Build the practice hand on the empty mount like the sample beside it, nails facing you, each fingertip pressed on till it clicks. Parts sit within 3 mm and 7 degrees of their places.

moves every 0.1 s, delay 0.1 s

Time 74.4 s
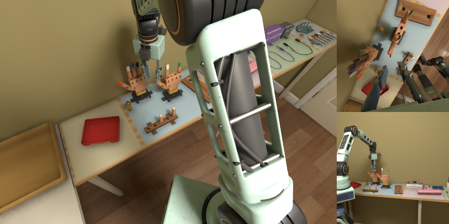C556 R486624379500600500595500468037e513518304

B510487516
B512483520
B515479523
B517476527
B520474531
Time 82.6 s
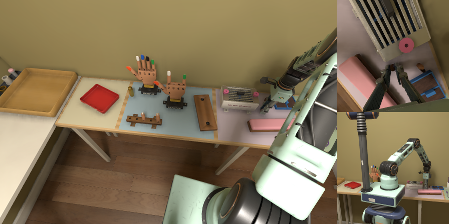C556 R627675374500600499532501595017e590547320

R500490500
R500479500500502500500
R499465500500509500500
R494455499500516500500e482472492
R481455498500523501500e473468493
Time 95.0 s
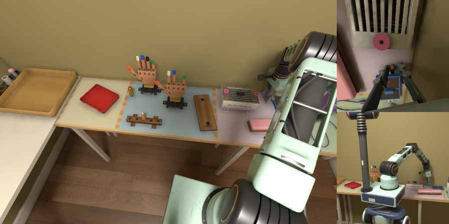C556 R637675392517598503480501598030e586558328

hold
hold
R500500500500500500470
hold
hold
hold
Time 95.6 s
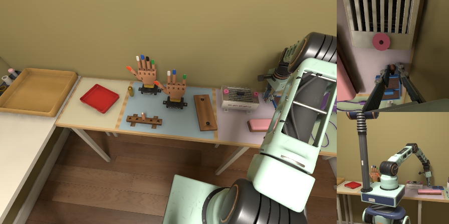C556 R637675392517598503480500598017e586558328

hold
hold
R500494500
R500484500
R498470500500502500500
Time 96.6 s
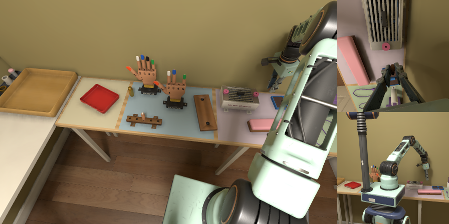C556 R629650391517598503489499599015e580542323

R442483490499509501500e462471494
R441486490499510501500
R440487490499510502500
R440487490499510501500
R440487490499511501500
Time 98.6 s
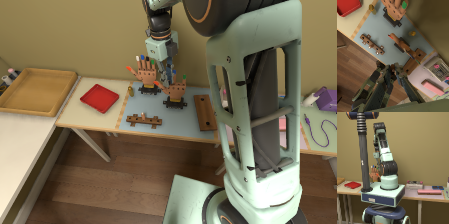C556 R499618369512599490566500576015e519513300

R444494491499510500500
R449506492500508500500
R462524494500508500500
R479543496500508500500e480518510
R491555499500507501500e483520513
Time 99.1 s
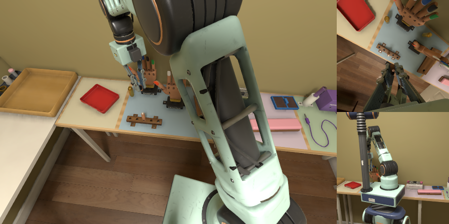C556 R473622364511599487577499563015e507519303

R498559500500507501500
R501552500500506500500
R501537501500504500500
R501522500
R501508500501501500500
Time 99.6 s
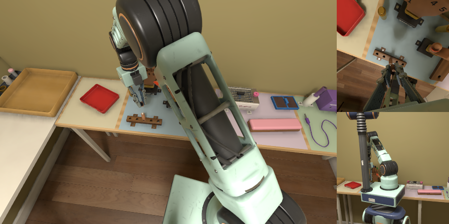C556 R472648364510598485583500555015e500530310

R500501500
hold
hold
hold
hold
R500504493
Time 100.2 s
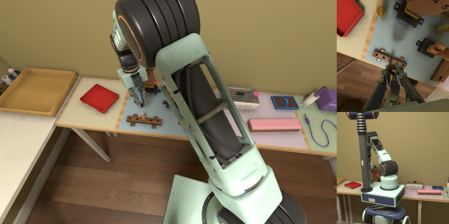C556 R472649364510598486584499555015e500531310

R499509486501499499500
R499512486501499498500
R499512491
R500511496
R500508499
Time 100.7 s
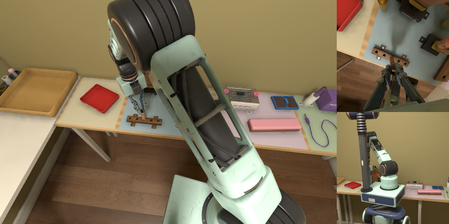C556 R472655359512598487583497555015e497531309

R500507500
R500508500
R500510500
R500511500
hold
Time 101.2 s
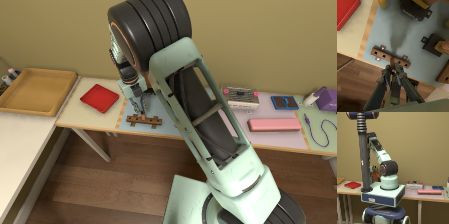C556 R472657359512598487583497555015e497533310

hold
R500505500
R500502499500500500513
R500501499
R500500500
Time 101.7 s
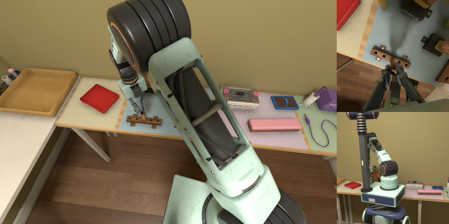C556 R472657359512598487583497555021e497533310

hold
hold
hold
R499491501
R498481503
R497474504500499501500
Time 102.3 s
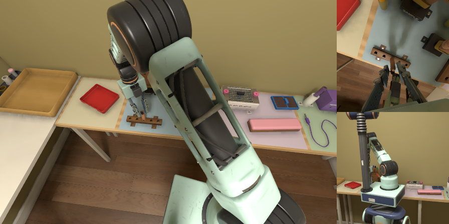C556 R472656359512598487583497555028e497532309

R497472504501494502500
R499473502502478505500
R500475500502461508503
R501477498503453509500e524476488
R502480498505454509500
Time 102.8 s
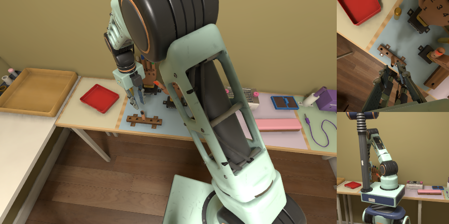C556 R471642360508599492562501579030e504523305

R503486495504466506500
R505494495502480503500
R503506497501491501500
R501513499
R500511500
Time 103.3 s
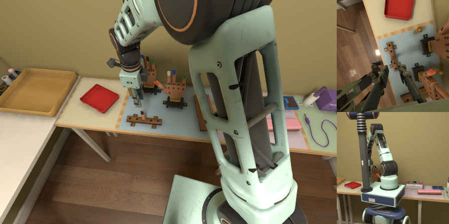C556 R472637358500600500512500599031e513515301

R500504500
hold
hold
hold
R501512500
R501525500
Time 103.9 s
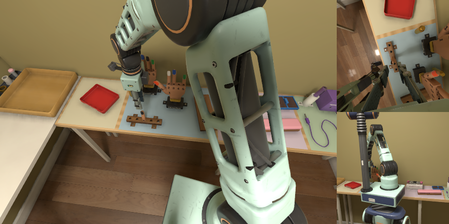C556 R473639358500600500512500599031e513516301

R501535500
R501536500
R501529499
R500518499
R500507500
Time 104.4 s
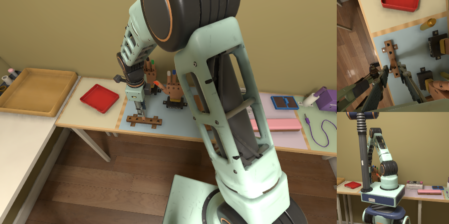C556 R473656358500600500512500599031e509523308

R500502500
hold
hold
R500500500500500500469
hold
hold
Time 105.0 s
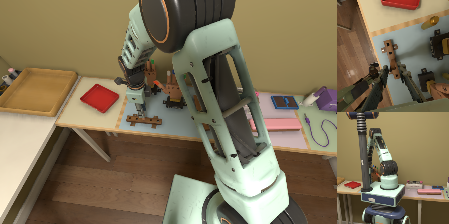C556 R473658358500600500512500599029e508524309

hold
hold
hold
R500494500
R500485500
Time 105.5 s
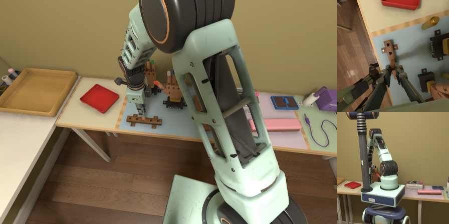C556 R473658358500600500512500599015e508524309

R501473501
R505462502
R513454505
R523454509e519481483
R532457513e520483486
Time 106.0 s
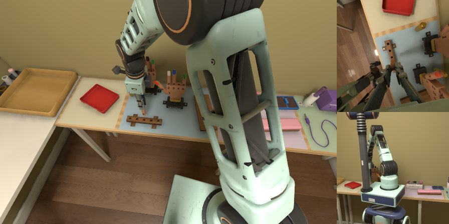C556 R476641359500600500512500599015e514516303

R539464516
R543468518
R545468519
R544468518
R542470517
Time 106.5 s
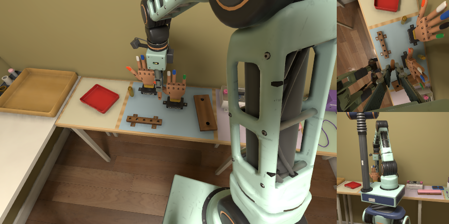C556 R497621368500600500512500599015e526509297

R535475514
R526483510
R515490506
R506496503
hold
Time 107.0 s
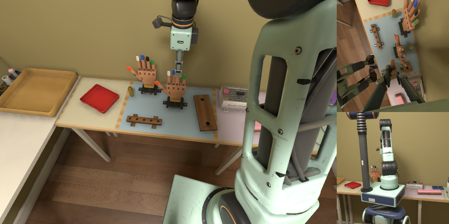C556 R513609374500600500512500599015e533507295

hold
hold
hold
R502502510
R504505520
R505508525501500500500
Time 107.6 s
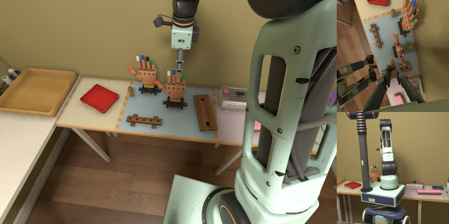C556 R514609376500600500512500599015e533508297

R505509524
R504514516
R502520507
R500517501
R500511500
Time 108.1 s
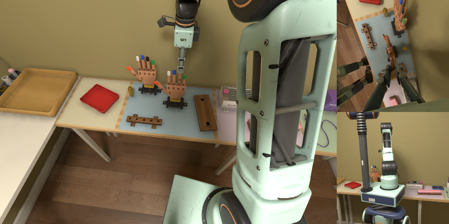C556 R516617386500600500512500599015e532514306

R500508500
R500508500
R500508500
R500509499
R500506499
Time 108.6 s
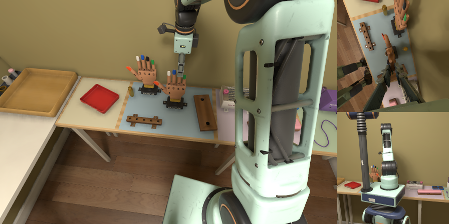C556 R516622386500600501512499599015e532515308

hold
hold
R500501500500500499513
hold
hold
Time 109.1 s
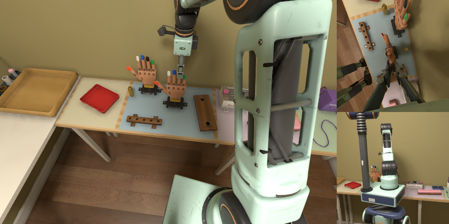C556 R516623386500600501512499599016e532515308

hold
R500494500
R500486500
R500478500
R500474500
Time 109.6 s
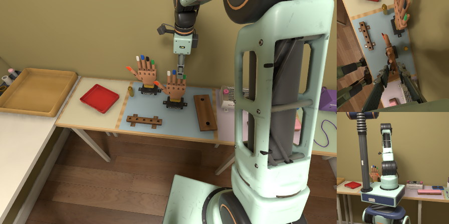C556 R516620386501600501512499599028e532514307

R499471497499500500520
R496467490
R491473478500500500540
R486487464500500500540
R482500455500500500540
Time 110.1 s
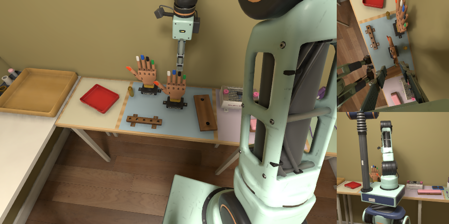C556 R514605381501600501512499599052e533509299

R480506452500500500540
R484507458499500500540
R488506469
R493503483
R497501494
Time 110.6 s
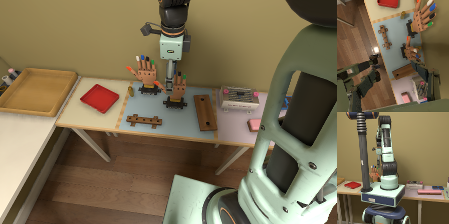C556 R505607358501600501512499599121e533501283

hold
hold
hold
hold
hold
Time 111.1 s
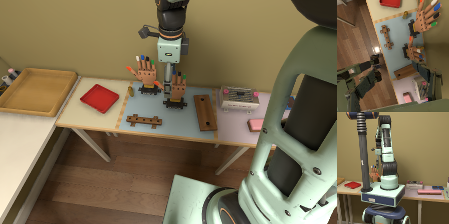C556 R505607357501600501512499599121e533501282

R500500500
hold
hold
hold
hold
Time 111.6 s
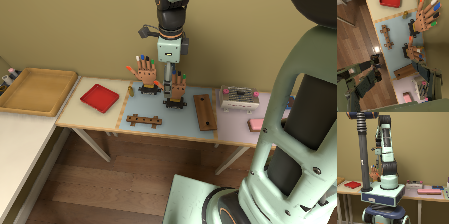C556 R505607357501600501512499599121e533501282

hold
hold
hold
hold
hold
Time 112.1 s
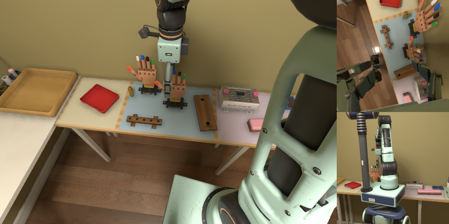C556 R505607357501600501512499599121e533501282

done
